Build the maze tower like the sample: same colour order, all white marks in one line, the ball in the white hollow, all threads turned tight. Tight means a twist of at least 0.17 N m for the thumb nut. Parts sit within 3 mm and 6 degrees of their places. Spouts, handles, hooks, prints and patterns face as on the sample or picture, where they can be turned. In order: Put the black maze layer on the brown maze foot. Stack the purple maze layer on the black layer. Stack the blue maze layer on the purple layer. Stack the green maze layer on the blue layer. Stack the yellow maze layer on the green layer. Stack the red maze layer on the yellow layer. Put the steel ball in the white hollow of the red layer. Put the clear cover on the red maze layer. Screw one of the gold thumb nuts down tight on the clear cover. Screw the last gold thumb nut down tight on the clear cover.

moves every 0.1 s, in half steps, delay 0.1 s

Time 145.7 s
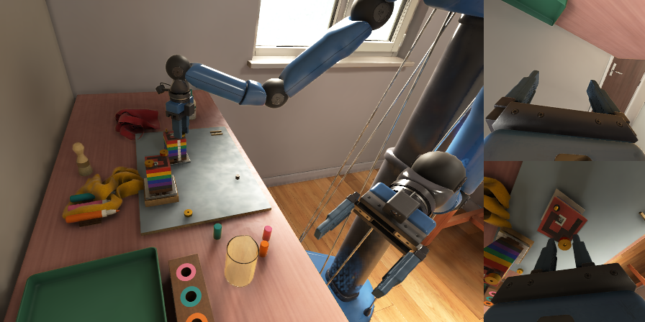C536 R456625456500600500528500596033e534583466 L543582307424531443563514423094e642606381

R500500502500478500500
R500498500
hold
R500500500500500500467
hold
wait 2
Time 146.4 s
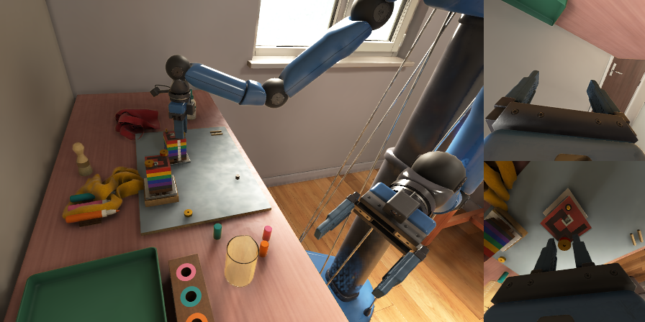C536 R456625456500600500509500600033e534583466 L543582307424531443563514423094e642606381

hold
hold
R500500500500504500500
R500502500500514500500
R500506500500526500500
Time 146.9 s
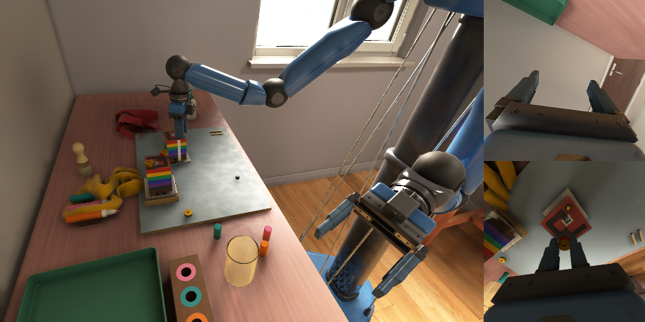C536 R456625456500600500510500599024e534583466 L543582307424531443563514423094e642606381

R500512500500530500500
R500516500500532500500
R500520500500532500500
R500524500500536500500
R500524500500558498500
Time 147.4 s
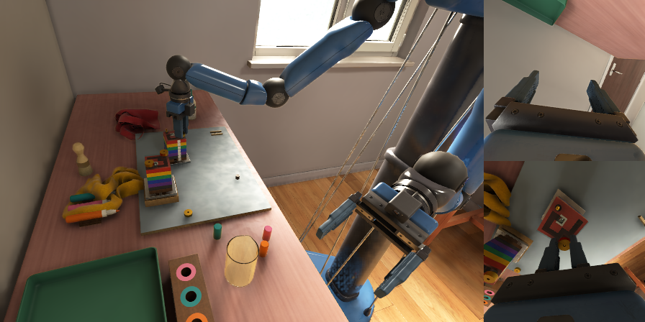C536 R456626456499600500537500593024e534583466 L544581307424531443563514423094e642606381

R500524500500582498500
R500522500500594498500
R500520498500592498500
R500516498500568498500
R500516498500544498500
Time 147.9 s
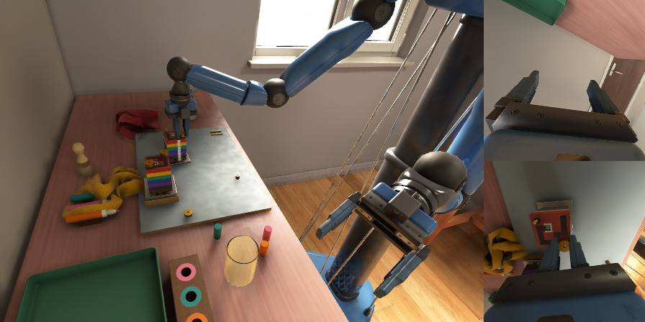C536 R457627457499600500590501544022e534583466 L544582307424531443563514423094e642606381

R500516498500534498500
R500516498498532499500
R500516498498532499500
R498516499500536498500
R498516499500558498500
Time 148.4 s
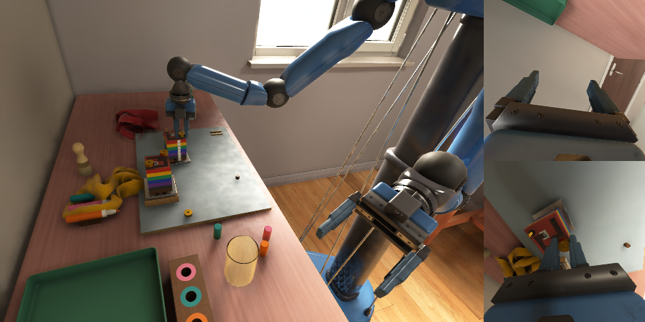C536 R457627457499600500600501510022e534584467 L544581307424531443563514423094e642606381

R498516499500578500500
R496502499500480500500
hold
hold
hold
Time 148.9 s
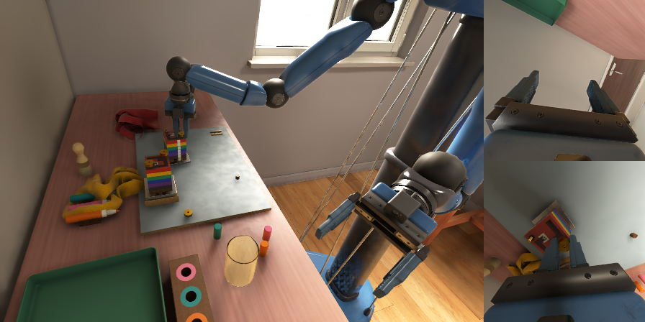C536 R457626456500600500600500498022e534583466 L544582307424531443563514423094e642606381

hold
R496514501500514500500
R496524499500528500500
R496526501500534500500
R496526501500534498500
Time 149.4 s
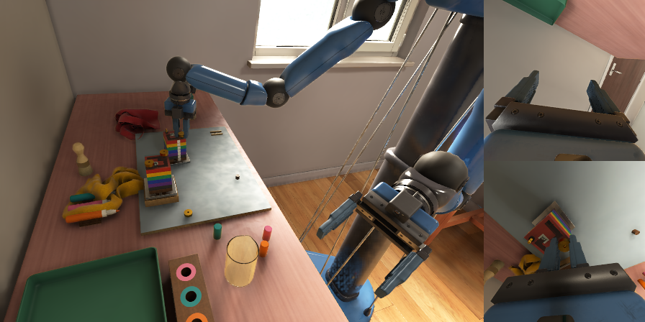C536 R457627456499600500599501488022e534583466 L544581306424531443563514423094e642606381

R496526501500522498500
hold
R496524501
hold
R496524501501504498500
R496524501501516498500
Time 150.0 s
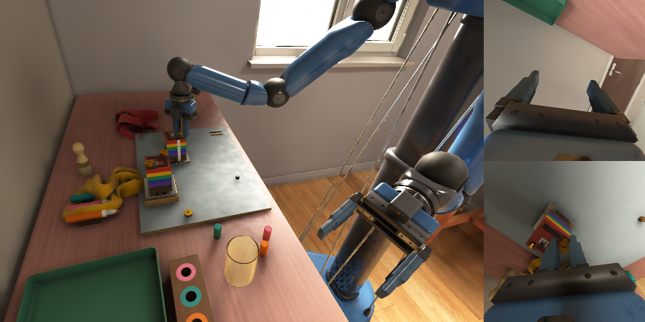C536 R457627456499600499596501474022e534583467 L544581306424531443563514423094e642606381

R496524501500530500500
R496524501500536500500
R496524501500534498500
R496524501500522498500
hold
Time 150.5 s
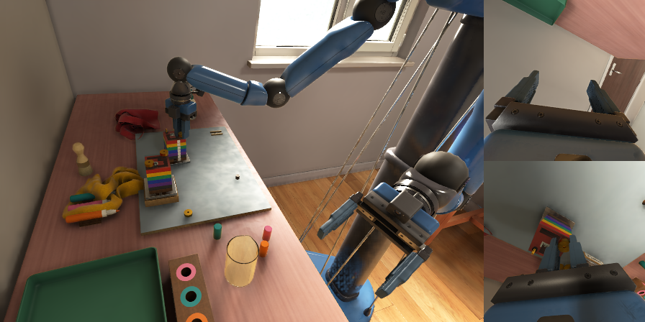C536 R457627456499600500588500453022e534583467 L545581306424531443563514423094e642606381

hold
R494510501501504498519
R496500501
R496498501
hold
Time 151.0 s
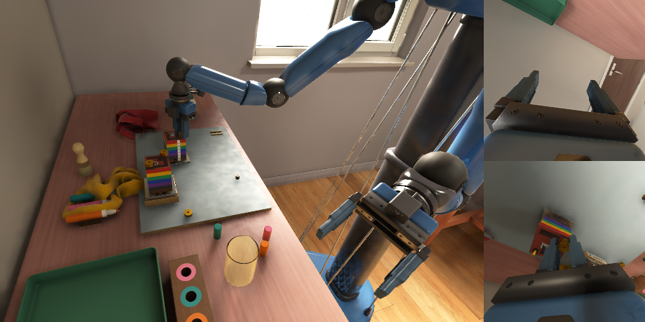C536 R457627456500600500586500450029e534583466 L544582306424531443563514423094e642606381

hold
hold
R502496500
hold
hold
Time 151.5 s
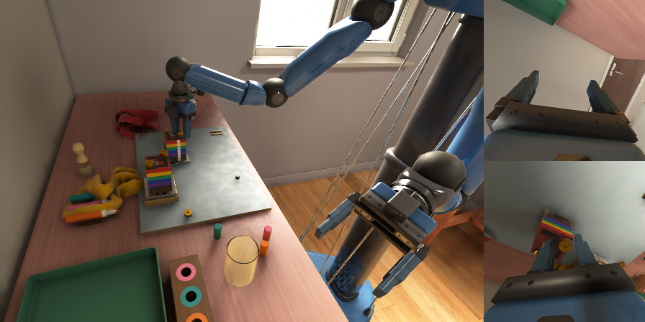C536 R456626456500600500586500449041e534583466 L544581307424531443563514423094e642606381

R498502500
hold
R500498500
R502484500
R504472499
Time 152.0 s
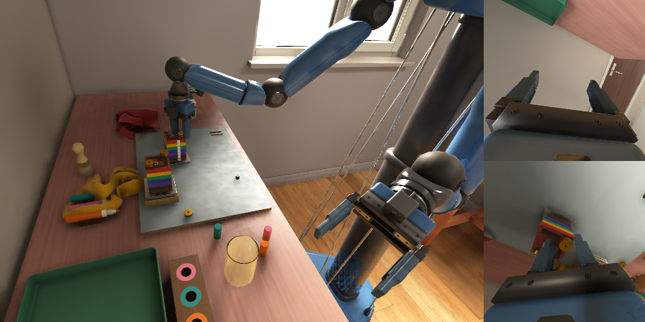C536 R456627456500600500586500449041e534583466 L543582307424531443563514423094e642606381

R508468490
R513472476500498500503
R527488452500496500500
R540506428500494500500
R544514415500494500500
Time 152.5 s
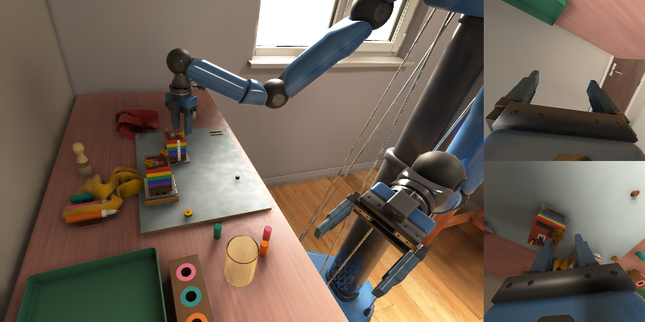C536 R459620451500600500587500450041e535584464 L543582307424531443563514423094e642606381

R547516408500494500500
R544518404500492500500
R539518401498492500500
R530518400498494500500
R524520399500494500500
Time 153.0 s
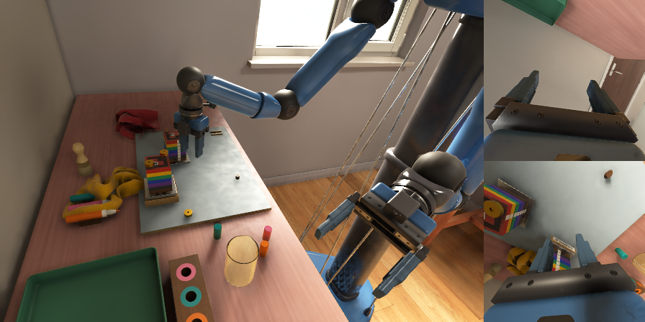C536 R471624424499600500590501456044e543588453 L544582306424531443563514423094e642606381

R513520398500492500500
R503522398500492500500
R497532408498494500500
R495542423498496500500
R494552450498496500500
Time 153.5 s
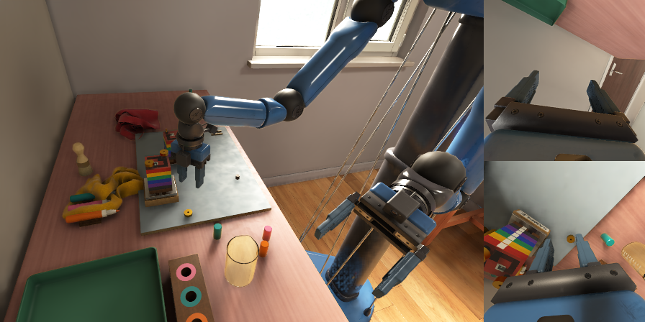C536 R474631397500600500593501462044e541581440 L543582306424531443563514423094e642606381

R495558472
R497550488
R500534498
R500516500500498500500
hold
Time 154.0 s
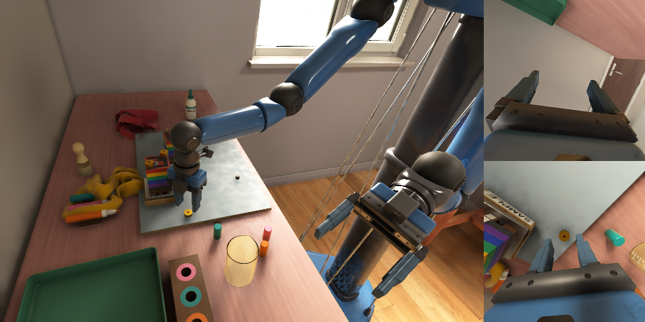C536 R473645389500600500593500464044e538575434 L543582307424531443563514423094e642606381

hold
hold
R499510502
R499518502
R500524502
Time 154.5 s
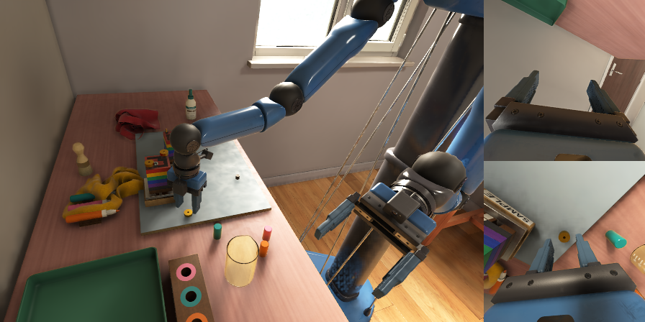C536 R473646389500600500594500465044e538574434 L543582306424531443563514423094e642606381

R500528500
R500524500
R500516500
R502510500
hold
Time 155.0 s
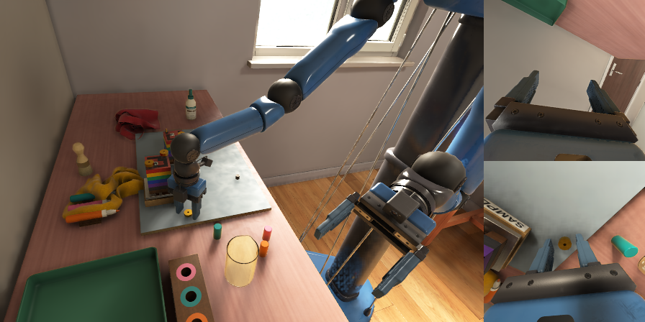C536 R473653389500600500594500465044e536572433 L543582306424531443563514423094e642606381

R500500502500502500500
R500498502500502500460
R500500500500500500460
R500500500500500500460
R500498500500500500460
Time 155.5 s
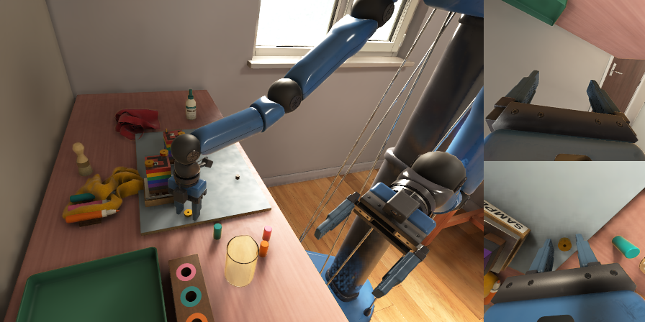C536 R473653389500600500593500464042e536572433 L543582307424531443563514423094e642606381

R500500500500500500473
hold
hold
hold
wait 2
R500486500500498500500
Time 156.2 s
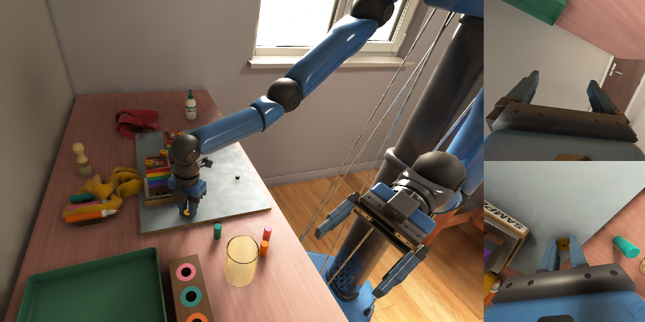C536 R473653389500600500593500464022e536571433 L543582307424531443563514423094e642606381

R500466502500494500500
R500440508500482500500
R499420521500470500500
R495420547500460500500
R492434574500454500500
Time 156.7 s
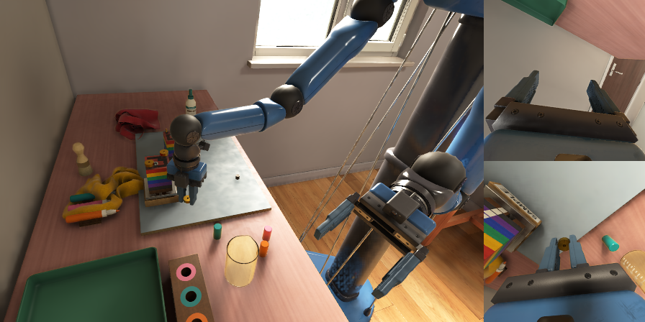C536 R473639392499600500598501481022e539577436 L543582306424531443563514423094e642606381

R484454593500450500500
R476468601501444498500
R466474601502442500500
R457476598500444500500
R452478595500444500500
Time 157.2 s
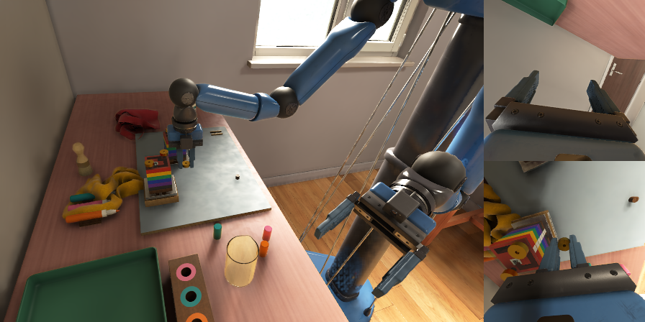C536 R466628418500600499595501531022e539583449 L543582307424531443563514423094e642606381

R449476593500444502500
R449476591502442501500
R446476590502442500500
R444476590500444500500
R446478588500446502500
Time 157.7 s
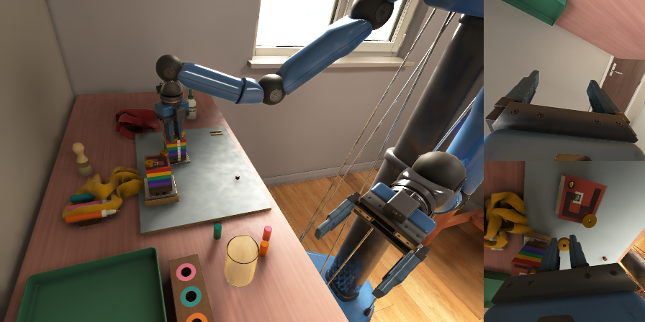C536 R452621444500600499565500576022e530578459 L543582307424531443563514423094e642606381

R455486575500454502500
R465498558500466502500
R477510541500480500500
R487518524500492500500
R496512509
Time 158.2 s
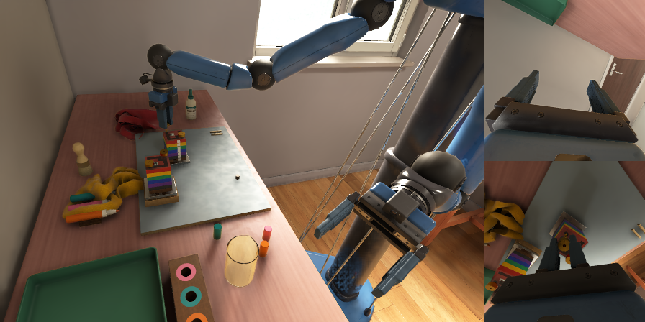C536 R442621461500600499537501593022e521569468 L543582307424531443563514423094e642606381

hold
hold
hold
R500500500500498500500
R500502500
R500504500
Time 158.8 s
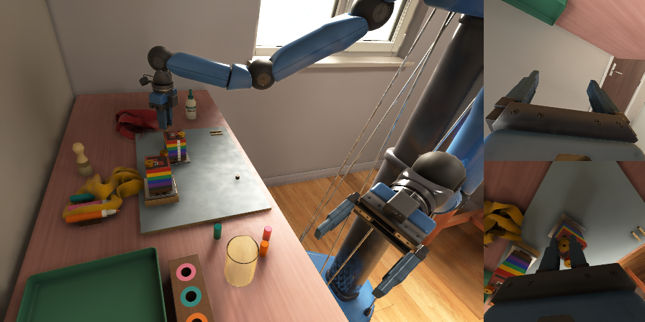C536 R442622462500600499536501593022e521569469 L543582307424531443563514423094e642606381

R502508500
R502510500
R502510500
R500510500
R500508500
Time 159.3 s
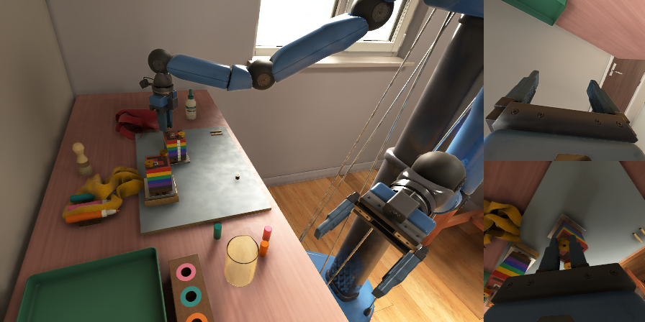C536 R442624462500600499536501593022e521569468 L543582307424531443563514423094e642606381

R500506500
R500506500
R500506500
hold
hold
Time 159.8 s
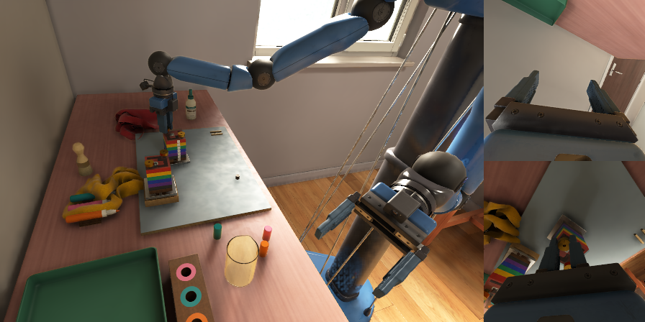C536 R442626462500600500536500593022e521569468 L544582307424531443563514423094e642606381

R500506500500500500500
hold
R502506500500508500500
R500506500500548500500
R500506500500590500500
R500506500500610500500
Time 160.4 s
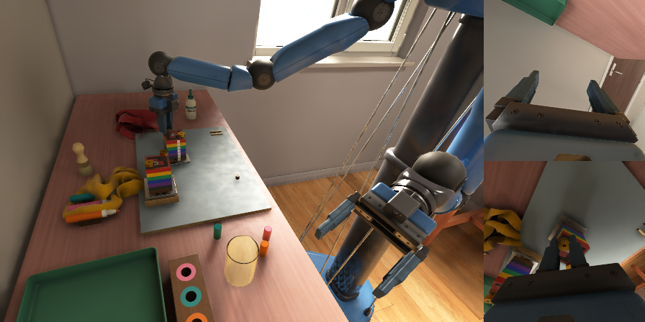C536 R442626462500600500550500587022e521569468 L544582307424531443563514423094e642606381

R500506500500614500500
R500506500500614500500
R500506500500612498500
R500506500500612500500
R500506500500614500500
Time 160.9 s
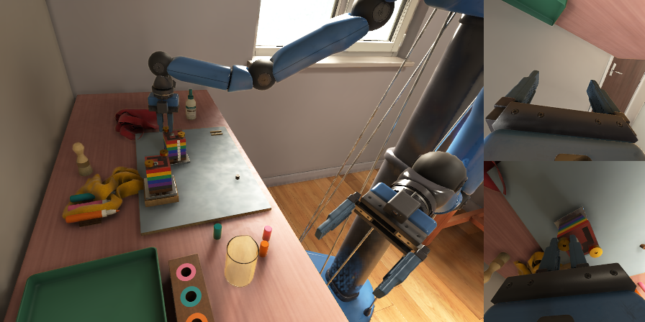C536 R442626462500600500600500499022e521569468 L544582307424531443563514423094e642606381

R500506500498614499500
R500506500498614500500
R500506500500614500500
R500506500500614498500
R500506500500614498500
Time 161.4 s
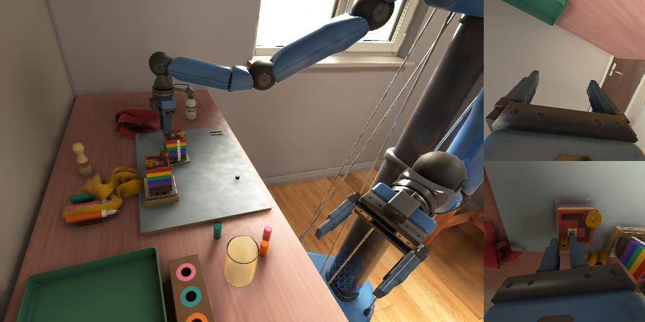C536 R442626462499600500546500411022e522570468 L544582306424531443563514423094e642606381

R500506500500612500500
R500506500498612500500
R500506500498614500500
R500506500498614500500
R500506500498614499500
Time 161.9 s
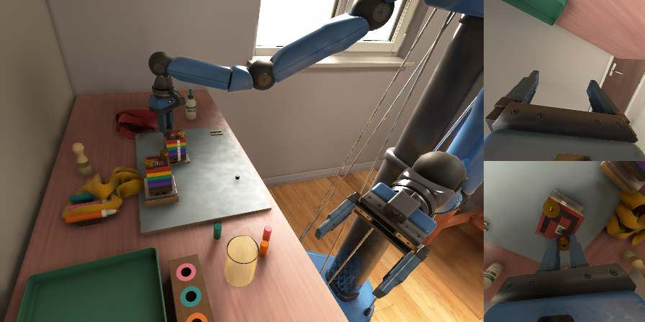C536 R442626462499600500443500418022e522570468 L544582306424531443563514423094e642606381

R500506500498614499500
R500506500500614500500
R500506500500614500500
R500506500500612500500
R500506500500612500500
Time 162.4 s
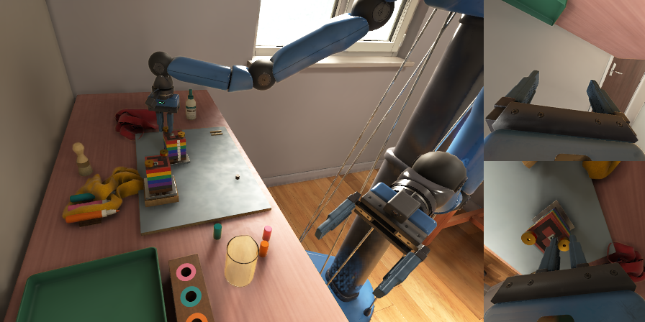C536 R442626462499600500401499512022e522569468 L544582307424531443563514423094e642606381

R500506500500614500500
R500506500500614500500
R500506500498606499511
R500502500498566500500
R502496500500524500500
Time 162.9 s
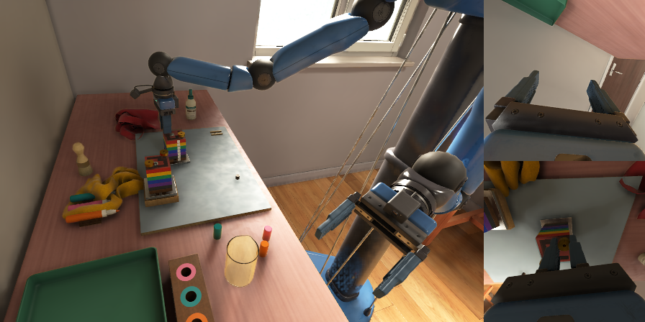C536 R442626462500600500461500592022e521569468 L544582307424531443563514423094e642606381

hold
R500496500
hold
hold
hold
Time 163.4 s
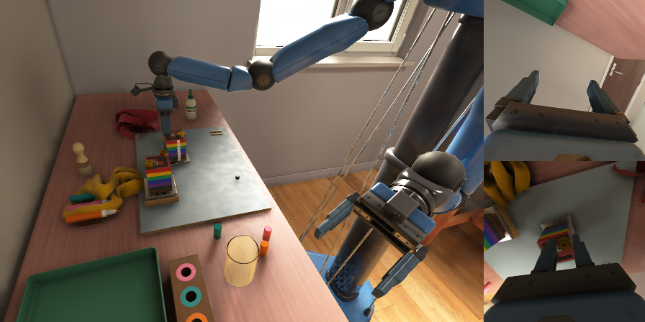C536 R442625462500600500471500596033e522570468 L543582307424531443563514423094e642606381

hold
R500500500500450500500
R500500500500400500500
R500500500500384500500
R500500500500384500500
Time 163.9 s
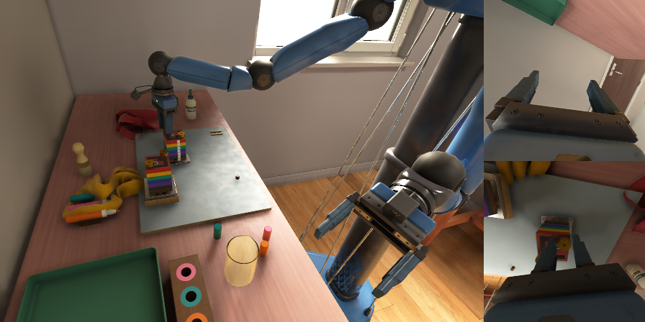C536 R442625462500600500429500571033e522570468 L543582307424531443563514423094e642606381

R500500500500384500500
R502500500500384500500
R502500500500382500500
R500500500500384500500
R500498500500384500500
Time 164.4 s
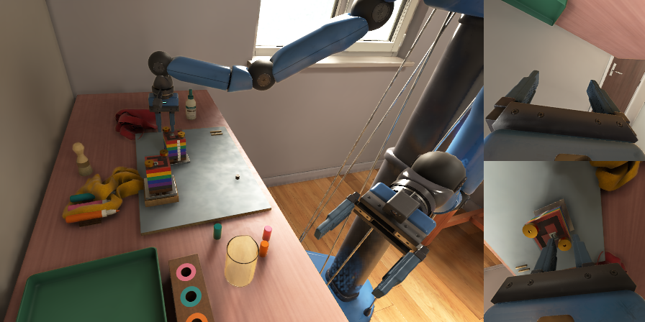C536 R442626462500600500406500466033e522570468 L543582307424531443563514423094e642606381

R500498500500384500500
R500500500500384500500
R500500500500384500500
R502500501500384500500
R502500501500382500500
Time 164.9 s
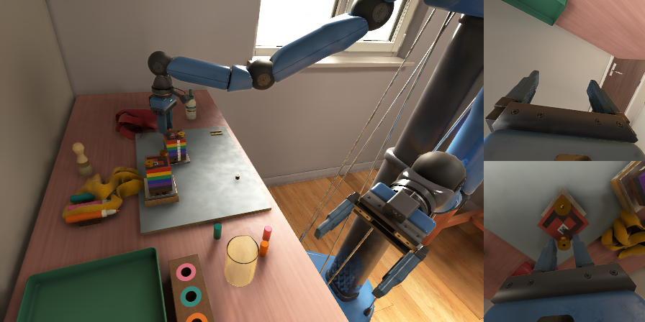C536 R442625462500600500489500401033e521569468 L543582307424531443563514423094e642606381

R500500500500382500500
R500498500500384500500
R500498500500384500500
R500500500500384500500
R500500500500384502500
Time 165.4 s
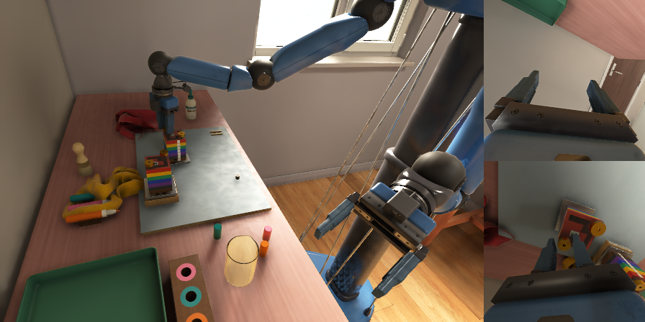C536 R442625462500600500585500447033e521569468 L543582307424531443563514423094e642606381

R500500500500384502500
R502500500500384500500
R500498500500384500500
R500498500500382500500
R500500500500382500500
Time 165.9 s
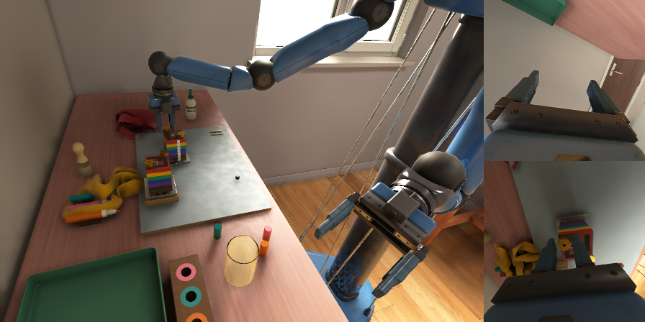C536 R442625462500600500585500553033e522570468 L543582307424531443563514423094e642606381

R500500500500384500500
R500500500500392500467
R502500500500434500500
R502500500500478500500
hold
